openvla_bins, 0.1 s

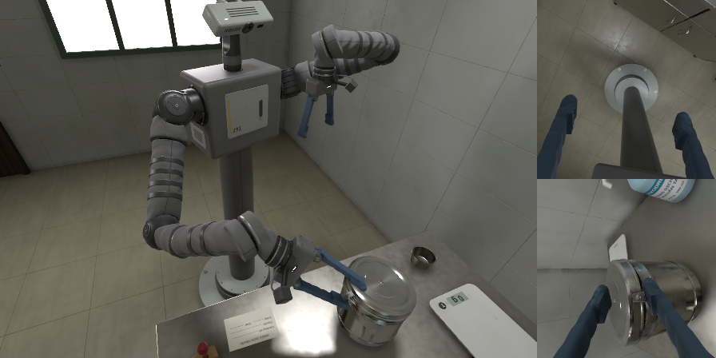R 171 237 581, 86 50 13, -51 79 34, 42. L 158 -171 909, -2 80 60, -74 39 -54, 124. Camera 715, 2 -80 -60

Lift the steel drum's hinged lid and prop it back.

136 114 121 122 122 137 86 128 128 128 128 128 128 255
